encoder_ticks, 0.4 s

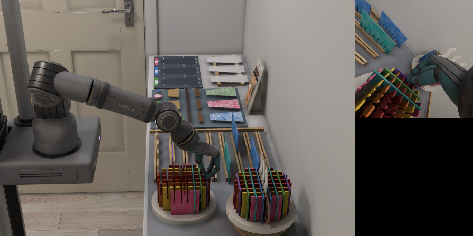R joints 87 50 72 105 -58 29 7, 505 -202 919, 1 -1 -100, 100 1 1, 0, tips 12 34 104, 18 43 106, 3 43 105. Torso joints 531. Base. Camera 390 -1490 1811, 2 87 -49, 100 -3 0
3035,2622,2865,3242,1393,2382,2122,0,12,34,104,18,43,106,3,43,105,531,0,0,2048

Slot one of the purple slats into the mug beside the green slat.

3034,2619,2871,3238,1400,2390,2121,0,13,36,105,17,41,105,3,42,106,531,0,0,2048
